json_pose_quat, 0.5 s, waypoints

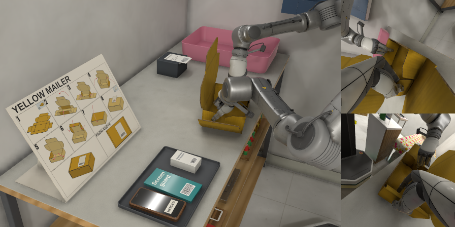R 585 -170 828, 3 -15 -99, -20 97 -15, 11, tips 16 36 133, 17 80 135, 7 47 74, -11 45 66. L 590 54 830, 50 3 -86, -6 100 0, 0, tips 17 -41 134, 18 -54 135, 7 -49 68, -11 -47 60. Base. Camera 210 1111 1512, 40 -75 -52, -88 -48 2
{"right": {"position": [0.585, -0.170, 0.828], "rotation": [0.008, -0.103, 0.992, -0.077], "gripper": 0.011, "thumb": [0.016, 0.036, 0.133], "index": [0.017, 0.080, 0.135], "middle": [0.007, 0.047, 0.074], "ring": [-0.011, 0.045, 0.066]}, "left": {"position": [0.590, 0.054, 0.830], "rotation": [0.262, -0.027, 0.965, 0.006], "gripper": 0.000, "thumb": [0.017, -0.041, 0.134], "index": [0.018, -0.054, 0.135], "middle": [0.007, -0.049, 0.068], "ring": [-0.011, -0.047, 0.060]}, "base": [0.000, 0.000, 0.000]}

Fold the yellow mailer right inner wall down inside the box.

{"right": {"position": [0.586, -0.177, 0.825], "rotation": [0.003, -0.103, 0.994, -0.038], "gripper": 0.000, "thumb": [0.018, 0.057, 0.127], "index": [0.018, 0.064, 0.132], "middle": [0.007, 0.047, 0.073], "ring": [-0.011, 0.045, 0.064]}, "left": {"position": [0.590, 0.053, 0.828], "rotation": [0.259, -0.027, 0.965, 0.006], "thumb": [0.015, -0.071, 0.121], "index": [0.025, -0.021, 0.116], "middle": [0.007, -0.048, 0.068]}}
